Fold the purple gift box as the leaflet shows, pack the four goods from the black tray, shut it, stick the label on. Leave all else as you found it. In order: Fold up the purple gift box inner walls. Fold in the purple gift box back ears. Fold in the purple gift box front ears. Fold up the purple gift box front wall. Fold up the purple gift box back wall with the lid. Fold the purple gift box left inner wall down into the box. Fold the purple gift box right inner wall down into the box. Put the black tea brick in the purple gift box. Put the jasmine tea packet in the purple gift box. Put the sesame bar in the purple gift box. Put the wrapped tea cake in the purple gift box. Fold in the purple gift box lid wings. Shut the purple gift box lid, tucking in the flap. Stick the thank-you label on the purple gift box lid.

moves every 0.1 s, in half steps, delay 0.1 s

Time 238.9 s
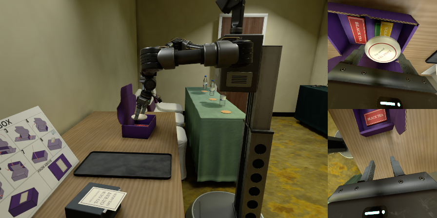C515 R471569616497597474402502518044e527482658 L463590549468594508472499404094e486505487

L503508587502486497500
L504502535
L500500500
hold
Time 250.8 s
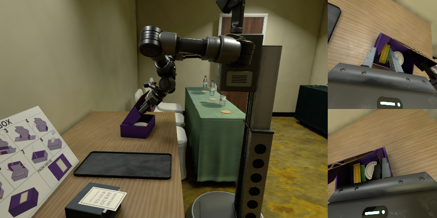C515 R469584584426565516525505597002e509498618 L468574528435572523505473596038e485486475

L520462473575488448500
L520460480577488445500
L516458485579488444500
L511460488577490442500e587550375
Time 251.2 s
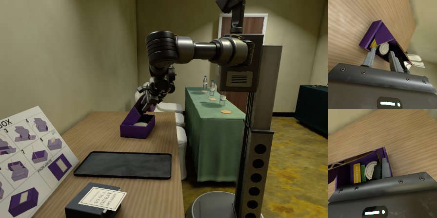C515 R468584584426565516525504597002e509498618 L472567523458573554479434572038e496494429

L509462492578496441500e576544407
L504462495577500440500
L498464499575508438500
L488472506573516437500
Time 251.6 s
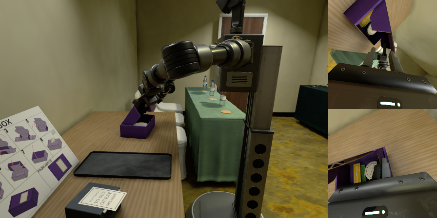C515 R468584584426565516525504597002e509498618 L473560521481550585447422534038e510503409

L471484516571526438500
L460494528563532445489
L459506542547528460500
R499502502499500502500 L467512555531520475500
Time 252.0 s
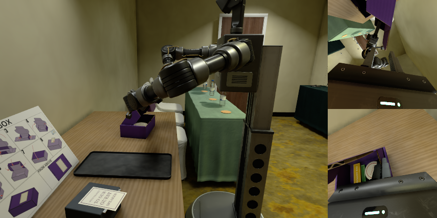C515 R469584584426565516525504597002e509498618 L468557525510510599423438514038e509518414

L487508562515510489500
L500504557505504496473
R499500502 L504500535
hold
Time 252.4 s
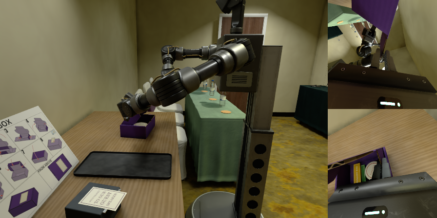C515 R469584584426565516525505597002e509498618 L466559536518500598419443515006e503528427

hold
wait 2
R501500498500500500522
hold
hold
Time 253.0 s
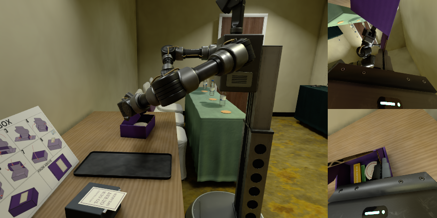C515 R468584584426565516525505597002e509498618 L466559537518500598419443515002e502528428

hold
R500500500
hold
R503494502498500499531
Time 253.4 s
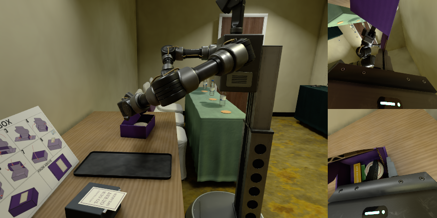C515 R469584584426565516525505597024e509498618 L465559537518500598419443515002e502528428

R521472505494502491500e501456508
R536452519485506479500
R537448544470512470500
R529456566453518466540
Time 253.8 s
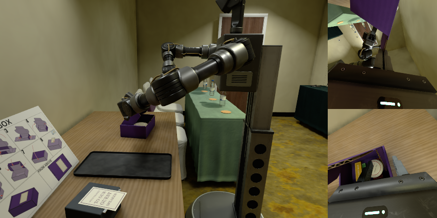C515 R472579585430570514527507596055e510491621 L465559537518500598419443515002e502528429

R518460570443526466540
R510460557443534470534 L503504502501500508500
R505460534446544473500 L508512496506500532500
R503462512452552474500 L515522493510502554500
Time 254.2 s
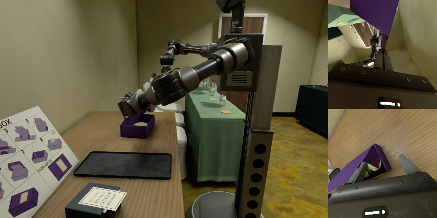C515 R477571597448585498546530583098e523485652 L466559537517500598420442514002e502528428

R499464502456558475500 L516528495513502567500
R495466496461562476500e512484511 L514530495512502571500
R492470484466562472500e497478488 L511528498512502571500e492496507
R491472468472562470500 L513528499514500572500e493500510
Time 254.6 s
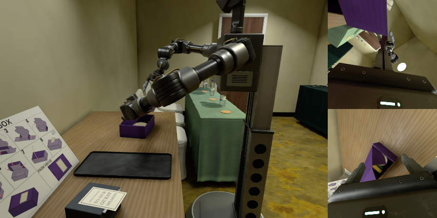C515 R477564598460591488578541548103e529483660 L469563536519500598449414510002e502528429

R485476449480560466500 L511528498514500572500
R480486436488556462500 L510530497514500572500
R479502430494544461500 L507532498512500571500
R479516430501534461500e448490382 L503532500512500571500
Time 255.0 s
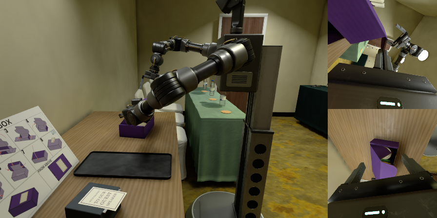C515 R474560590476596488597525506103e522479649 L471569536519500598495400501002e501529430

R480528433507524463500e451490364 L500532500512500571500
R478532432510518465500e459490350 L500532500512500571500
R481536431511512468500e466510344 L500532500512500571500
R480536429510510473500 L497532500512500571500
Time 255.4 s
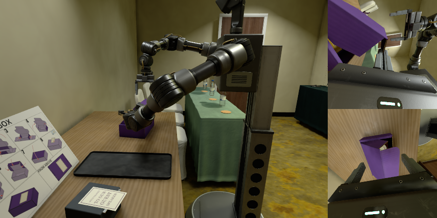C515 R470564577500600493599499487103e512478623 L471575536519500598541409492002e501531434

R482540427506508482500 L496532502512500571500
R485548429503506490500 L496530502511500563500
R487554441 L499518502504500538500
R490558453 L499506502501500516500
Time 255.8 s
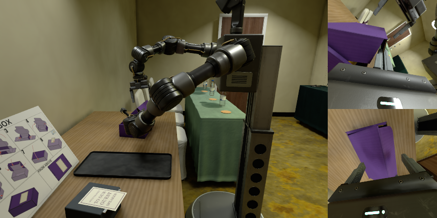C515 R466572562514599497597485481103e509485595 L471581536519499598577438485002e500536439

R495562474
R498558489 L503500500498500499511
R498538499 L504496498495500486500
L505494489494500478500
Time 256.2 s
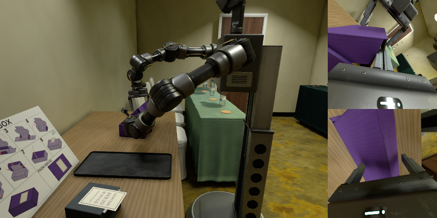C515 R465584556515599497597485481103e509496584 L470582536519499598581443484003e500536439

L500494473495500479500
L494498454498500486500
L489500440
L487504441497502508500
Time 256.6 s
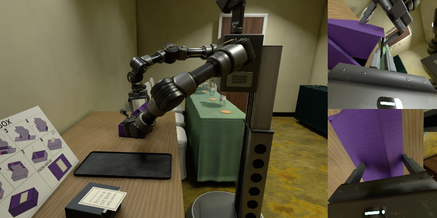C515 R465585556514599497597485481103e509497583 L471581531519500598573433486013e502535435

L484514464495504531500
L483522490494508552500
L482528511493508564500
L479530515492508568500
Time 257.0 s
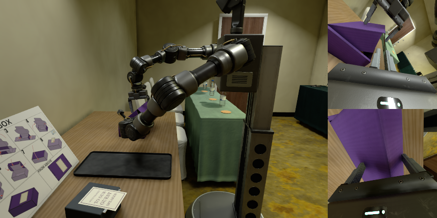C515 R465585556514599497597486481103e509497584 L468583523521506598583446486013e501533433

L479530515491508570500
L481530516491508566500e481478523
L487534521494506548500e491496518
L495536524497504528500e499514519
